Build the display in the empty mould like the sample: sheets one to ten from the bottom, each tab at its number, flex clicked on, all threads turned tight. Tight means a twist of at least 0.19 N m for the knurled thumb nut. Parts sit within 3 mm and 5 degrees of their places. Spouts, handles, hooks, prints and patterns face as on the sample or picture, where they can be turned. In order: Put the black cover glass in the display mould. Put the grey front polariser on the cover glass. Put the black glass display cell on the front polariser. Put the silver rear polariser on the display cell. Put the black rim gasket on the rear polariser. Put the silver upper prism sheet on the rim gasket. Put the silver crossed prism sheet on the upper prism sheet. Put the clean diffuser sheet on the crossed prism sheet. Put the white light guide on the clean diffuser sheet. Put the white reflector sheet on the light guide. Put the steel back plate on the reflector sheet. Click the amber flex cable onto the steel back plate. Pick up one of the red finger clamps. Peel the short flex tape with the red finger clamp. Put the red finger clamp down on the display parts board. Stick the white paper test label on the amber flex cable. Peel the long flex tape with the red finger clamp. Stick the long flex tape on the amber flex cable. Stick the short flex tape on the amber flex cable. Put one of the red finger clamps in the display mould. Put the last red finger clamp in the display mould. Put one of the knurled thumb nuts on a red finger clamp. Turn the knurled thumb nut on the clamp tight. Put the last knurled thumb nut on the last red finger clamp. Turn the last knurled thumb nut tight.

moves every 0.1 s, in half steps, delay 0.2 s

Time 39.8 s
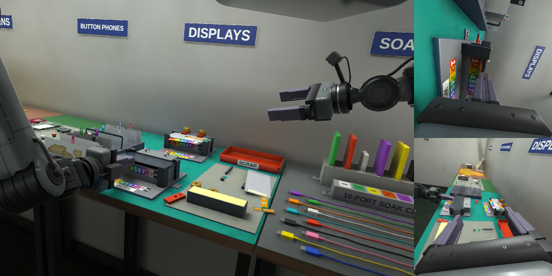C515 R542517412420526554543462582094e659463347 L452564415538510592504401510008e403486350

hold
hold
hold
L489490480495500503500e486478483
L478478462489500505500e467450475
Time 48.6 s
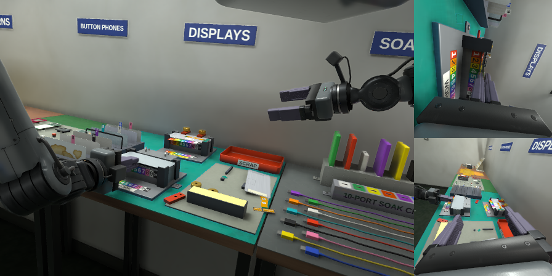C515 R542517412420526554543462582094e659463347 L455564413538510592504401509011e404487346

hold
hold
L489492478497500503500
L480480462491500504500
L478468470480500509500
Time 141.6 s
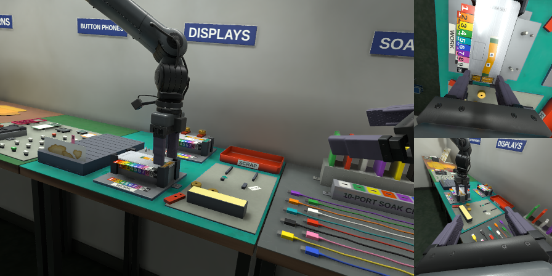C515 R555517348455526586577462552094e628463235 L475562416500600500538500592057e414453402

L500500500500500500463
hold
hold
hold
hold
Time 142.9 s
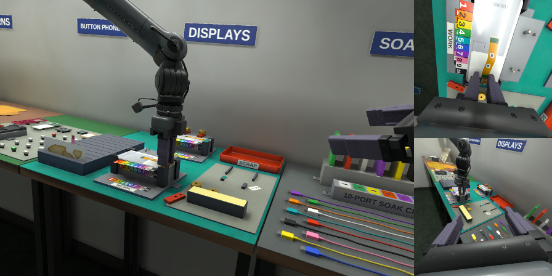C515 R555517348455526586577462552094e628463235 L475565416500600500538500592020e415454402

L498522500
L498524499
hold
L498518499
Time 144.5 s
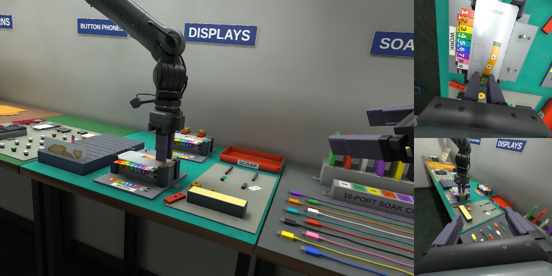C515 R555517348455526586577462552094e628463235 L474562416500600500538500592020e413453401

hold
L500500500500500500506
hold
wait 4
L500502500
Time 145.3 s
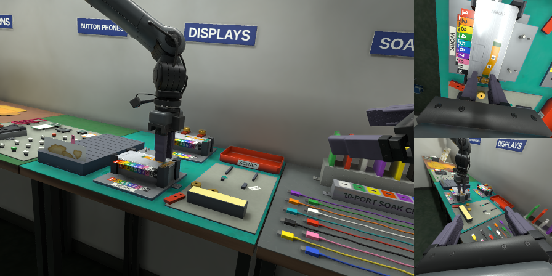C515 R555517348455526586577462552094e628463235 L474562416500600500538500592026e413453401

L504512501
L508522500
L508516498500496500500
L503506497500492500500
L500502498500490500500
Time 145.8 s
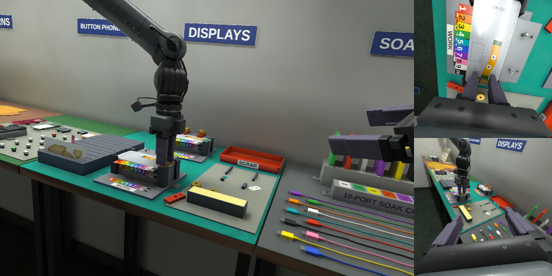C515 R555517348455526586577462552094e628463235 L475564416500600500538500593026e414454402

L500502498500490500500
hold
L501500498
L501496498
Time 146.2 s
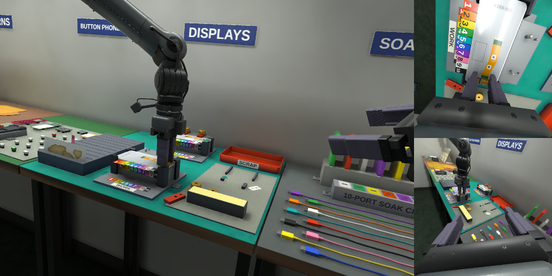C515 R555517348455526586577462552094e628463235 L475564416500600500531500595026e415455402

L500490500
L500490502
L500496500
hold
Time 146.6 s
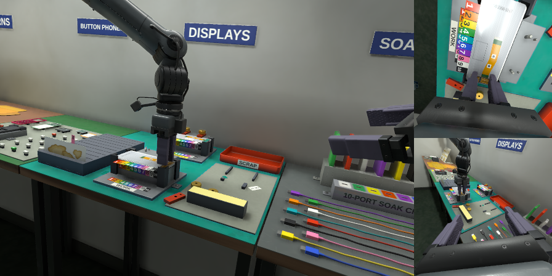C515 R555517348455526586577462552094e628463235 L475563416500600500531500595026e414455402

hold
hold
L500506500
L500514500
L502516500e507504504
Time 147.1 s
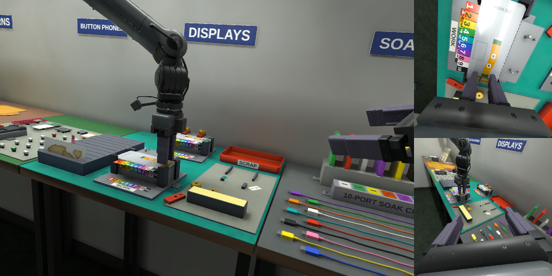C515 R555517348455526586577462552094e628463235 L475563416500600500531500595026e414454402

L500512500e505500505
L500516500
L500522498
L500526498
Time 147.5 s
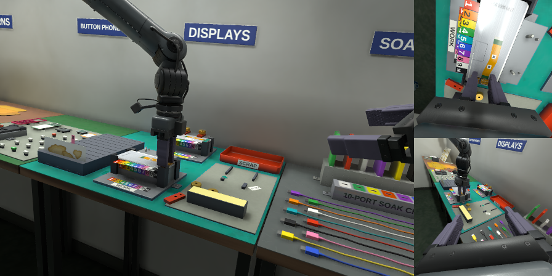C515 R555517348455526586577462552094e628463235 L475565416500600500531500595026e415455402

L500530498
hold
L500528498
L500518498
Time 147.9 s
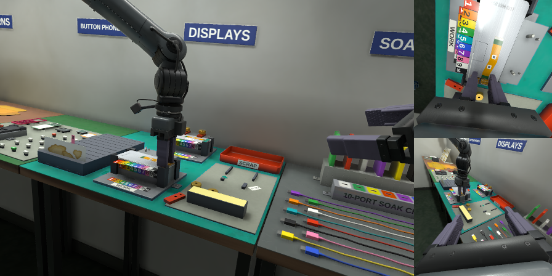C515 R555517348455526586577462552094e628463235 L475565416500600499532500595026e415455402

L500506498
L498504499
L496504501
L492504502
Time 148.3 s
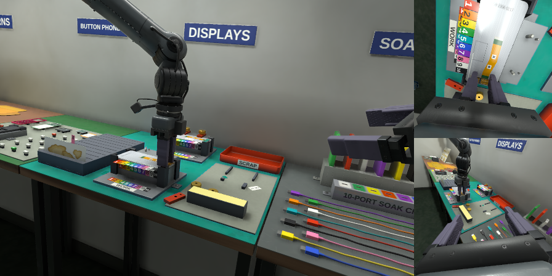C515 R555517348455526586577462552094e628463235 L475565416500600499531500595026e415455402

L490502502
L492490502
L494480501
L500484500
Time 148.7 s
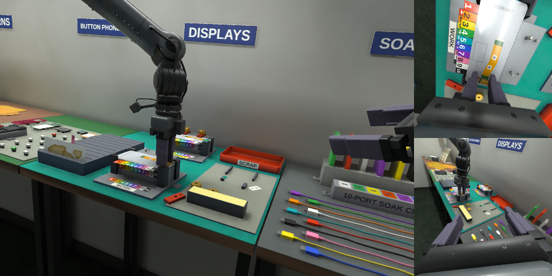C515 R556517348455526586577462552094e628463235 L474564416500600500531500595026e414454402

hold
hold
hold
hold
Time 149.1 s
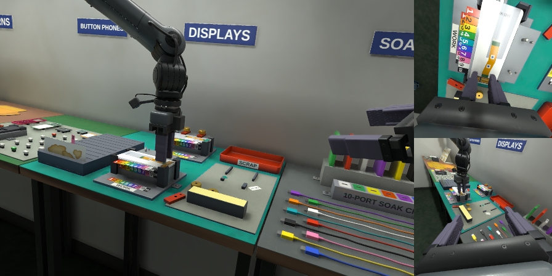C515 R555517348455526586577462552094e628463235 L474562416500600500531500595026e413453401

L504508499
L508514498
L508516498
L504514499
L501512498
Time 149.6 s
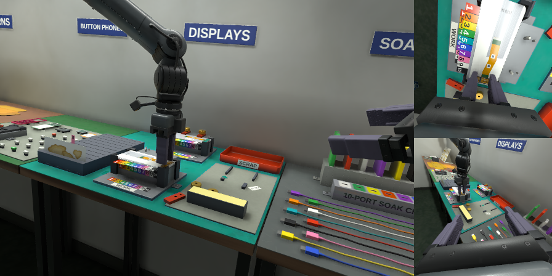C515 R555517348455526586577462552094e628463235 L475563416500600500531500595026e414454402

L500514498
L500518498
L500524498
L500528498
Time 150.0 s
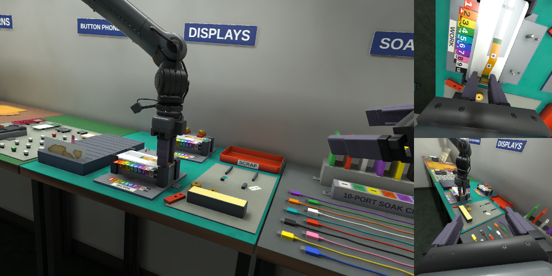C515 R555517348455526586577462552094e628463235 L475565416500600500531500595026e415455402

L500532498
hold
L500530498
L503502497500500500500
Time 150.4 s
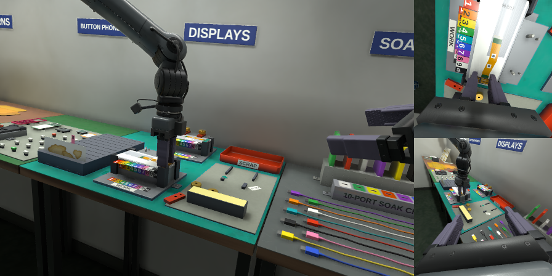C515 R555517348455526586577462552094e628463235 L475565416500600499532500595026e415455402

hold
hold
R500500500
hold
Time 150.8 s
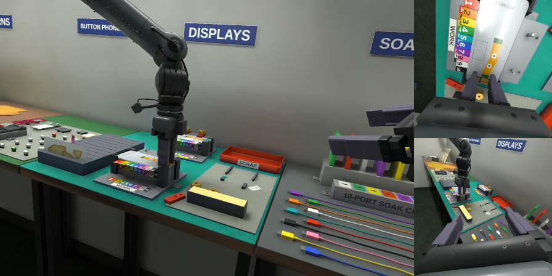C515 R555517348455526586577462552094e628463235 L476565416500600499532501595026e415455402

L500502500
L500500500
hold
L500500500
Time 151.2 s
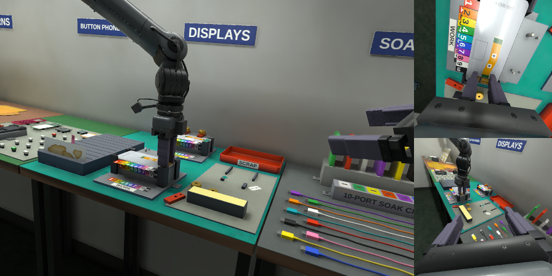C515 R555517348455526586577462552094e628463235 L476565416500600499532501595026e415455402

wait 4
L498500500
L496502501
L494502501
L492498502
L494488501
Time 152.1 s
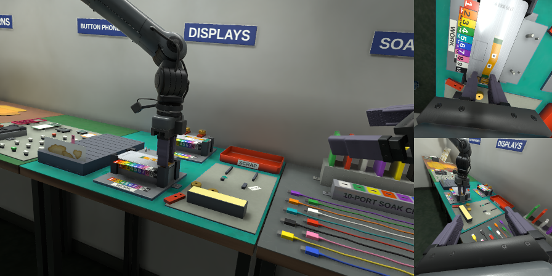C515 R555517348455526586577462552094e628463235 L475564416500600499532500595026e414455402

L499476502
L500482502
L500494500
hold
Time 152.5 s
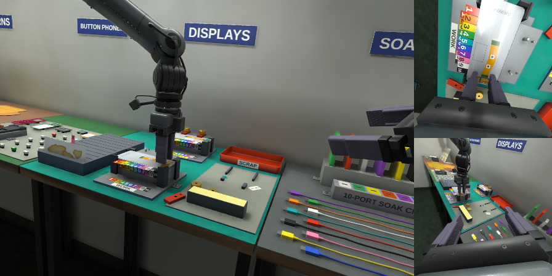C515 R555517348455526586577462552094e628463235 L474563416500600499532500595026e413453401

hold
hold
L505504497500504500474
L511506493500510500500
L511508493500510500500
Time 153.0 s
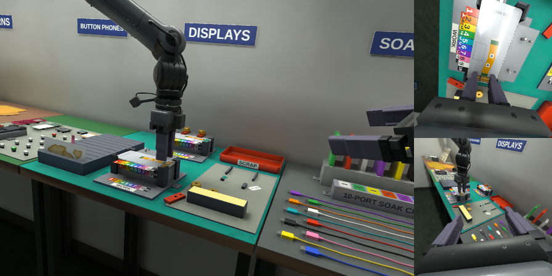C515 R555517348455526586577462552094e628463235 L474561416500600499532500595026e413453401

L509506494502508500500
hold
L502502500
L500508500
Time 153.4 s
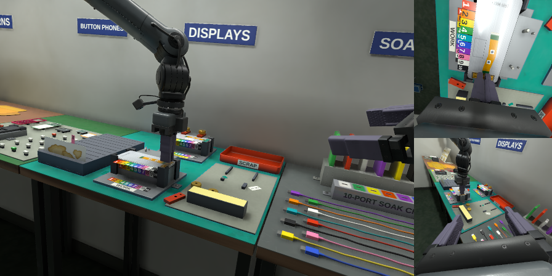C515 R555517348455526586577462552094e628463235 L477562415500600500538500593000e414454402

L500514500
L500516500
L500514500
L500514500
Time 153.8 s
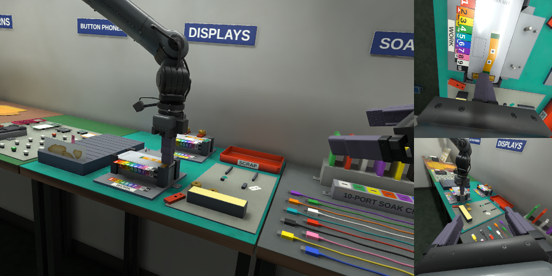C515 R555517348455526586577462552094e628463235 L477564415500600500538500592000e415455402

L500518500
L500524500
L500528500
hold
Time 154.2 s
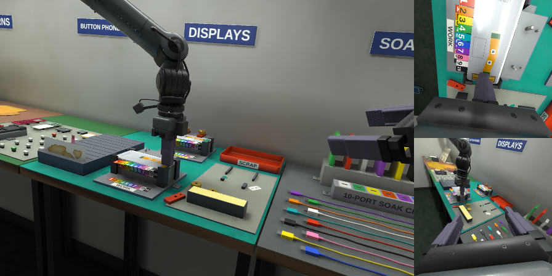C515 R555517348455526586577462552094e628463235 L477565415501600500538500592000e415456402

hold
L500526500500500500500
hold
L500520500
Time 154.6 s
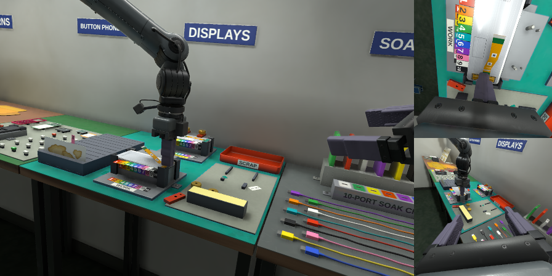C515 R555517348455526586577462552094e628463235 L477565415500600500538500592000e415456402

L500512500
L500506500
L500502500
L500500500
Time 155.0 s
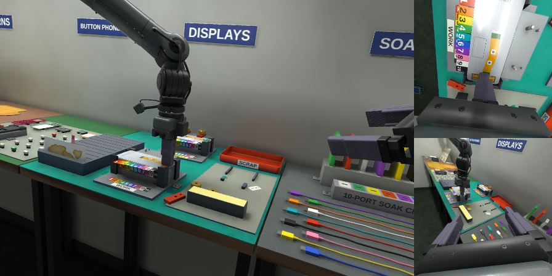C515 R555517348455526586577462552094e628463235 L477565415500600500538500592000e416456402

hold
hold
L499502502
L495502503
L493502504
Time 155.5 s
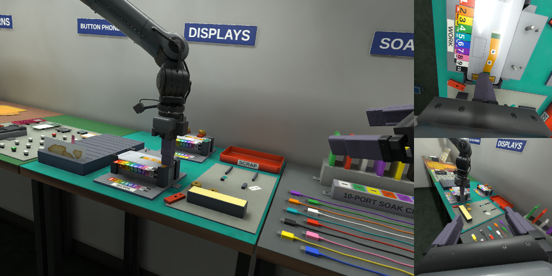C515 R555517348455526586577462552094e628463235 L477565415500600500538500592000e415456402

L491502504
hold
L494500501
L494486501
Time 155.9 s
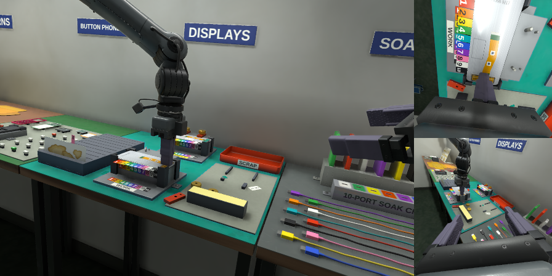C515 R555517348455526586577462552094e628463235 L476565415501600500538500592000e414455402

L498474500
L502480501e499484504
L500494500e501490504
hold
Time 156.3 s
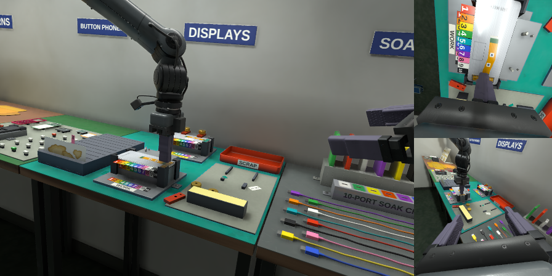C515 R555517348455526586577462552094e628463235 L475562416500600500538500592000e413454401

L500500498
hold
hold
hold
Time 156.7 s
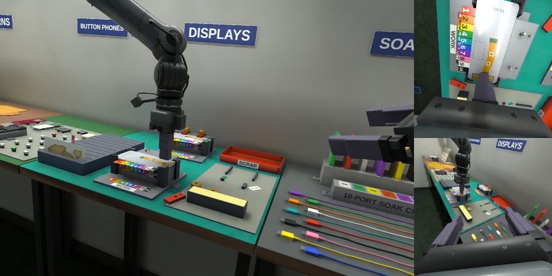C515 R555517348455526586577462552094e628463235 L475561416500600500538500592000e413453401

L500490500508508498531
L502480500515518494500
L501482494519524493500
L502488489522526490500
L504496481522528490500
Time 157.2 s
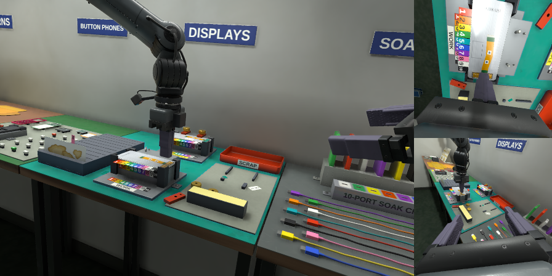C515 R555517348455526586577462552094e628463235 L475558416502600506544494589000e411451400

L504502474522528490500
L505506470522526490500
L503506468522526490500
L503506468522528490500
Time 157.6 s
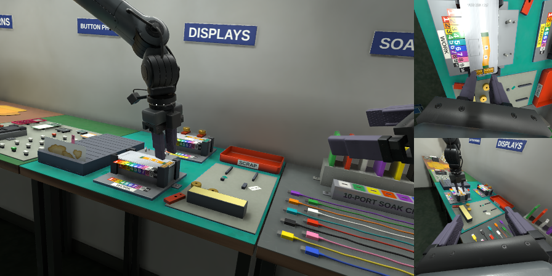C515 R555517348455526586577462552094e628463235 L476557412512597521561476576031e402450391

L503508468524528490500
L505508470524526490500
L505506470522526490500
L504506474522528490500
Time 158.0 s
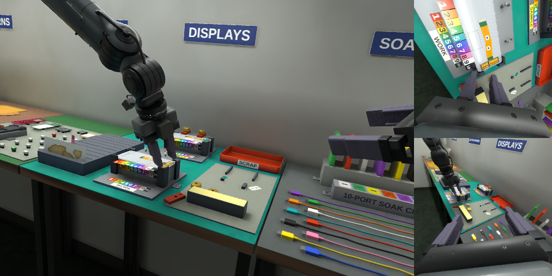C515 R555517348455526586577462552094e628463235 L477559405524591533573461556031e395450381

L503506477524528490500
L505506478524528490500
L507508478524528490500
L506508482524526490500
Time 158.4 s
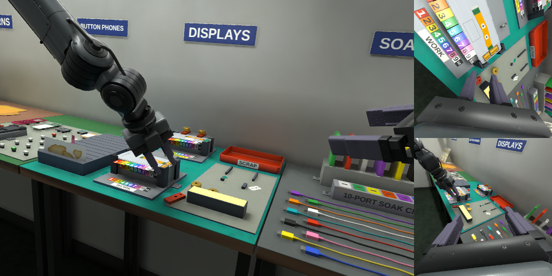C515 R555517348455526586577462552094e628463235 L478560399537583542579448533031e393452376

L506508482525526492500
L503508485529520499500
L501508487532514505500e512546491
L503508489532510507500e513550487
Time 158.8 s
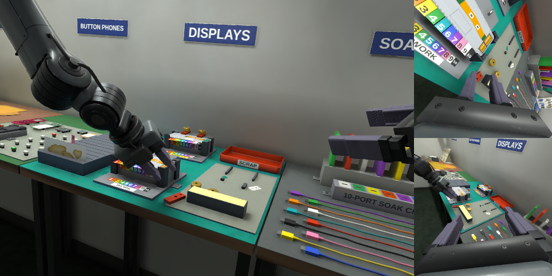C515 R555517348455526586577462552094e628463235 L479562394552571547579439506031e394456375

L502508489535508508500e518554488
L502508491535510508500
L502508491535510508500
L502506493534510506500e519550477
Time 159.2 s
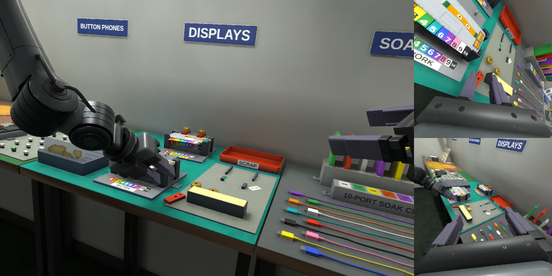C515 R555517348455526586577462552094e628463235 L479563392554561559581444484031e397467373

L502508493534510506500
L500508492535510508500e514544466
L502506493535510508500e510540456
L502508493532508507500e510538454
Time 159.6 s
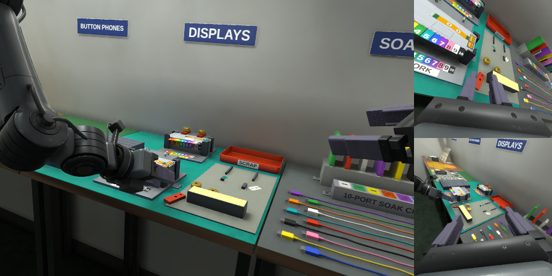C515 R555517348455526586577462552094e628463235 L479565390556547569582456464031e401478369

L502508493532508507500e512536456
L502506493535510508500e514532455
L503506495535510508500e515530453
L503508495532510507500e517530453
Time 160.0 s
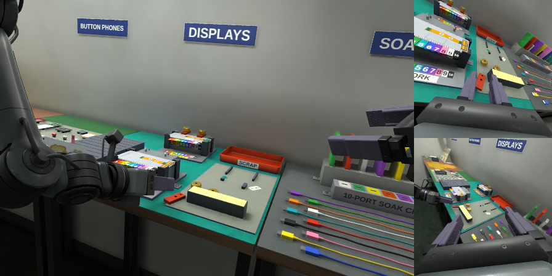C515 R555517348455526586577462552094e628463235 L480567388559531575581472448031e404486359

L502508493532510507500e518530456
L503506495528508506500e516524463
L503504497520506505500
L500502498511502503500e508508484
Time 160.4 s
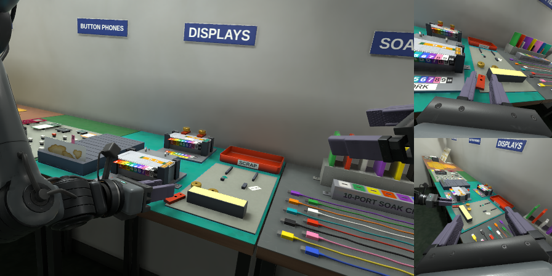C515 R555517348455526586577462552094e628463235 L480568387563515576577492437031e407493349

hold
hold
L500500502
hold
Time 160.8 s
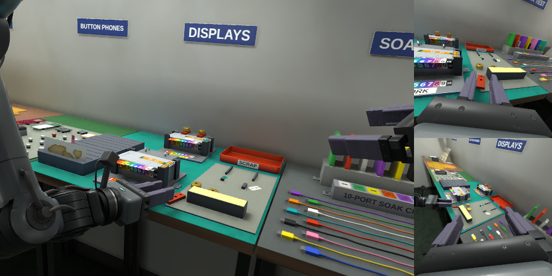C515 R555517348455526586577462552094e628463235 L481569386565509575576500435031e409495345

hold
hold
L512514514e509508494
L521526526500502500500e518518488
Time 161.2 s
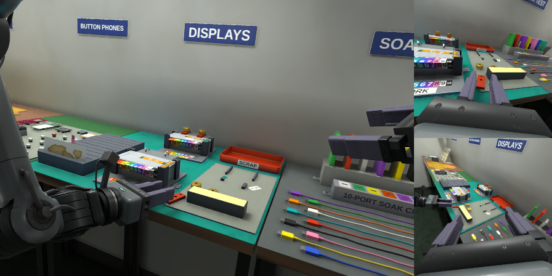C515 R555517348455526586577462552094e628463235 L481569387565509576576500435031e409495345

L519526520e518518488
L508520508e514512488
L500512502e506506492
hold
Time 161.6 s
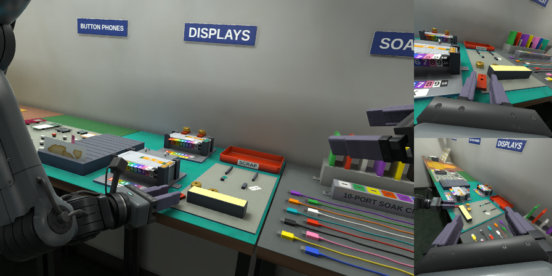C515 R556517348455526586577462552094e628463235 L484573390566508575575500434031e412498343

hold
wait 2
L500502502500500500469
hold
hold
